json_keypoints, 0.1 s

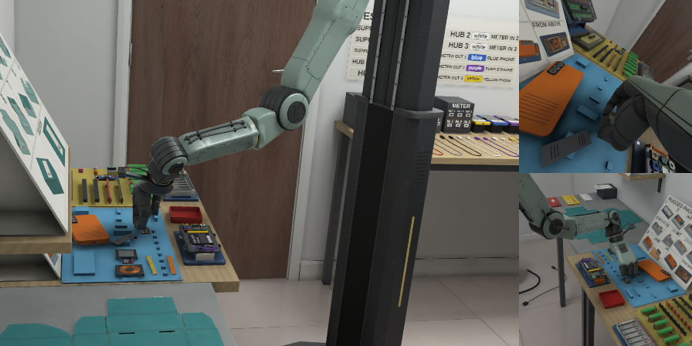R 617 -83 15, 12 -4 -99, -29 -96 0, 0, tips 22 44 129, 24 68 131, 8 53 81, -13 50 71. Camera 1319 1510 705, -53 -80 -29, -85 53 9
{"arm": {"points": [603.4, -78.2, 134.0, 620.2, -73.0, 14.8, 614.4, -92.1, 14.9], "thumb": [22.4, 43.8, 128.9], "index": [24.5, 68.2, 130.8], "middle": [8.1, 52.8, 80.7], "ring": [-13.4, 49.7, 71.2]}}

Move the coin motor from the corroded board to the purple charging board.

{"arm": {"points": [600.5, -74.3, 142.9, 617.2, -68.7, 23.7, 611.9, -88.0, 23.8], "thumb": [22.9, 46.6, 127.7], "index": [25.5, 65.9, 129.8], "middle": [8.1, 52.9, 81.3], "ring": [-13.4, 50.2, 72.0]}}
